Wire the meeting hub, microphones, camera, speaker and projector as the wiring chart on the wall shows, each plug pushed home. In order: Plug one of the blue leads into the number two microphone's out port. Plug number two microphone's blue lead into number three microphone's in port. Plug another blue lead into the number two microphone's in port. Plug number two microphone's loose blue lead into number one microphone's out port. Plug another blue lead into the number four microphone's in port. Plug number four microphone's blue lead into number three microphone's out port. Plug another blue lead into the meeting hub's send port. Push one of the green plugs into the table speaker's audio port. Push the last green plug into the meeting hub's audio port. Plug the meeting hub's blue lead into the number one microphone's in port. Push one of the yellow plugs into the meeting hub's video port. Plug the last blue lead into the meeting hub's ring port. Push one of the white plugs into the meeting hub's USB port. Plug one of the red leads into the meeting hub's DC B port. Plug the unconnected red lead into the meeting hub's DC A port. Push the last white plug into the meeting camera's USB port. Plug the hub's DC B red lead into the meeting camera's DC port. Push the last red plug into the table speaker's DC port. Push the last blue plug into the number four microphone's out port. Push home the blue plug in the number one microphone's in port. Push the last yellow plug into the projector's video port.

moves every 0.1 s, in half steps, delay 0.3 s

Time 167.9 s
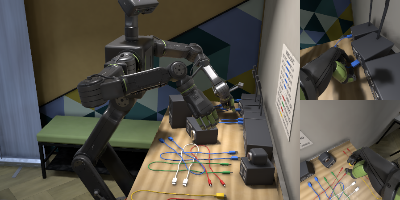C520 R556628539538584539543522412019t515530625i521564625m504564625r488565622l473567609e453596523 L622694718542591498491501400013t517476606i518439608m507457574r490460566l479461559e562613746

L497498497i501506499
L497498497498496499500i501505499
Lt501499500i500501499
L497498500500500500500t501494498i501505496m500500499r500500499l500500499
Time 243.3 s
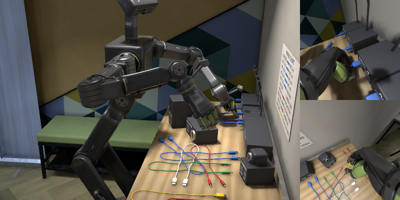C520 R556628539538584539543522412019t515530625i521564625m504564625r488565622l473567609e453596523 L621694707541591492477502403005t518469606i519442608m506457574r490460566l478461559e562617744

Li500501499
Lt500495498i501504497m500500499r500500499l501500499
Lt501488495i502510493m500500497r500500497l501500497
Lt502482491i503516489
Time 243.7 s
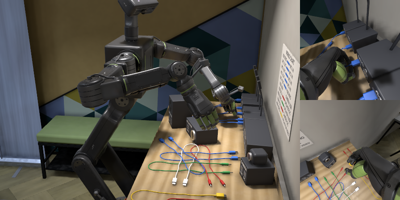C520 R556628539537584539543522412019t515530625i521564625m504564625r488565622l473567609e453596523 L621694705541591493479502402003t518469606i519447608m506457574r490460566l478461559e563618742

Lt502483491i503517488m500500497r500500497l501500497
Lt503480489i504519486m500500497r500500497l501500498
L504496498498498499500t504473481i506525477m500500497l500500498
L508496497t505472479i507527475m500500497r500500497l500500498
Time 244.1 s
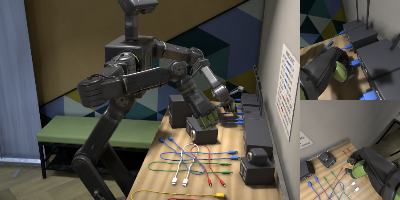C520 R556628539537584539543522412019t515530625i521564625m504564625r488565622l473567609e453596523 L621695705541591493479502402000t518464604i520448607m506456571r490460563l479461557e563618741

L514494496500496500500t505472479m500500497l500500498
L518492494500494500500m500500497r500499497l500499498
L522490493498492499500t505473479m500500497l500499498
L526490494498494499500m500500497
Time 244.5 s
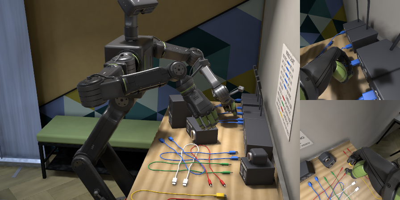C520 R556628539538584539543522412019t515530625i521564625m504564625r488565622l473567609e453596523 L622695705541591493480502402000t517462604i519448607m506456568r490460560l479461554e563618741

L529488494500496497500m500499498r499499498l500499499
L532486493500496497500
hold
Li508529474m500499499r500498499l500499499
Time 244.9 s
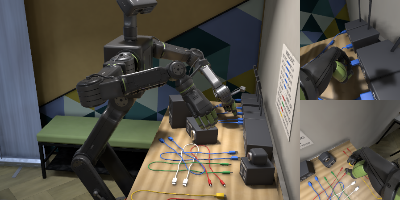C520 R555628540538584539543522412019t515530625i521564625m504564625r488565622l473567609e453596523 L622695705540592496486502401000t516461604i519447607m507456564r490459558l479460552e564619739

hold
hold
hold
hold
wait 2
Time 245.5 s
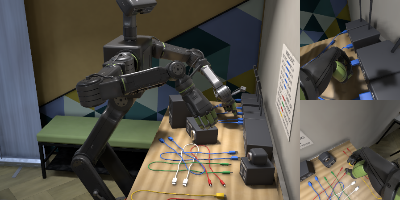C520 R555628540538584539543522412019t515530625i521564625m504564625r488565622l473567609e453596523 L622695705540592497487502401000t516460604i519446607m507455563r490457556l478458551e564619737

hold
hold
hold
L533486492
hold
L532486491
hold
hold
L532486491
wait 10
L532486488
hold
L530486486
hold
hold
hold
hold
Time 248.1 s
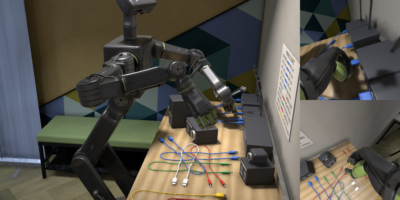C520 R555628540538584539543522412019t515530625i521564625m504564625r488565622l473567609e453596523 L622695704540591497488502401000t516458604i519445607m507455562r490457556l478458551e565619737

hold
hold
hold
hold
hold
hold
L530488486
hold
L530488484
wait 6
L530488484
hold
L529488482
L530490481
hold
hold
L529488482
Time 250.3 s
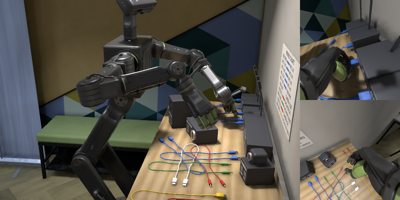C520 R555628540538584539543522412019t515530625i521564625m504564625r488565622l473567609e453596523 L622695704541591497488502401000t516457603i519443607m507455562r490457556l478458551e565620736

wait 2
L520490489497508497500t506480484i507530479m500501501r500500501l500500501
L512494492497512497500t504491494i504518491m500501505r500501502l500500503
L504496498500512497500t502506501i500500499m500502510r500502505l501502506
L499498502500510500500t501513504i499493501m500500508r500502508l501503507
L497498503502508501500t501513504i499492501m500500505r500502507l500501503
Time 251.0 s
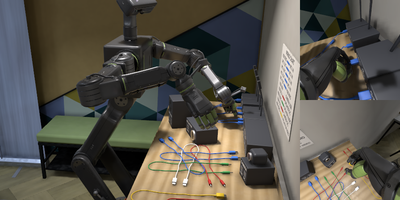C520 R555628540538584539543522412019t515530625i521564625m504564625r488565622l473567609e453596523 L622695704541591496487502401000t516457603i519443606m507455563r490457556l478458551e564619737

L498496509502506501500t501512504i499493502m500500502l500500502
Lt500503500i499495501m500500502r500500502l500500502
L496496507t500499499i500498500l501500502
Li500501500r500500501
